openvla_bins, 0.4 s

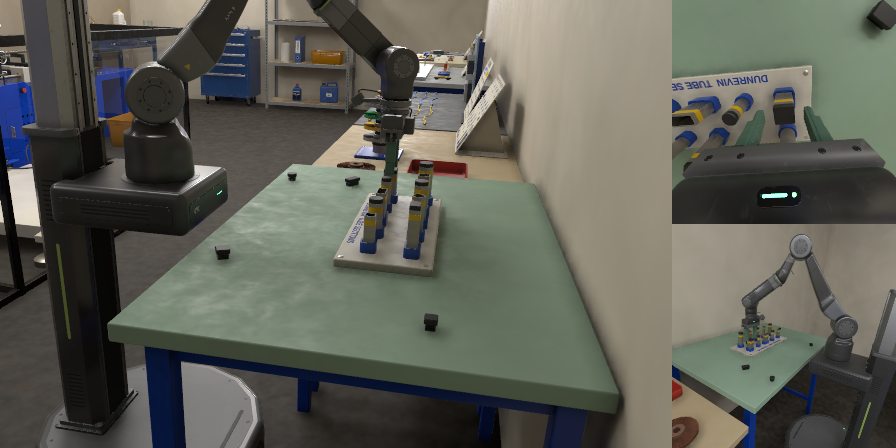R 127 -132 1381, -4 94 33, 20 -32 93, 56. Base. Camera 431, 3 -94 -33

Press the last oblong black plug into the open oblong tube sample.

115 98 151 129 150 136 129 128 128 128
